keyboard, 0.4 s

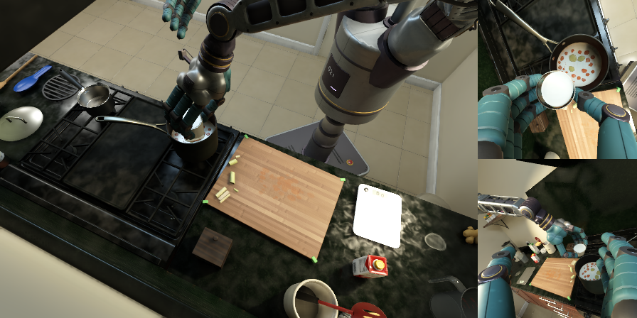R -93 450 783, 5 12 -99, -90 44 1, 202, tips 0 -119 232, 37 116 235, 0 116 235, -37 116 235. L -133 661 512, -34 94 -9, 67 30 68, 68, tips 0 46 231, 37 -44 234, 0 -51 234, -37 -37 234. Camera 1858, 2 87 49, 100 -2 0

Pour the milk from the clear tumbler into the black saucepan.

R> w1 L> a16 r1 s5 k8 e12 l1 x14
